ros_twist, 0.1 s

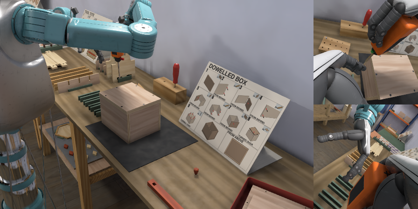R 431 -251 315, -13 11 -98, 41 91 5, 33, tips -3 22 121, 22 67 124, 5 73 127. L 372 -163 286, -62 -58 -52, -78 37 51, 96, tips 16 13 123, 21 -104 125, 4 -106 126. Base. Camera -672 -934 739, 80 35 -48, 41 -91 1

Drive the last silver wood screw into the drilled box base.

right_twist: {linear: {x: 0.120, y: 0.016, z: -0.047}, angular: {x: 0.02, y: -0.02, z: -0.70}}
right_gripper: {position: 0.018}
right_thumb: {thumb_x: 0.000, thumb_y: 0.000, thumb_z: 0.000}
right_index: {index_x: 0.000, index_y: 0.000, index_z: 0.000}
right_middle: {middle_x: 0.000, middle_y: 0.000, middle_z: 0.000}
left_twist: {linear: {x: 0.000, y: 0.000, z: 0.000}, angular: {x: 0.00, y: 0.00, z: 0.00}}
left_gripper: {position: 0.096}
left_thumb: {thumb_x: 0.000, thumb_y: 0.000, thumb_z: 0.000}
left_index: {index_x: 0.000, index_y: 0.000, index_z: 0.000}
left_middle: {middle_x: 0.000, middle_y: 0.000, middle_z: 0.000}
cmd_vel: {linear: {x: 0.000, y: 0.000}, angular: {z: 0.00}}
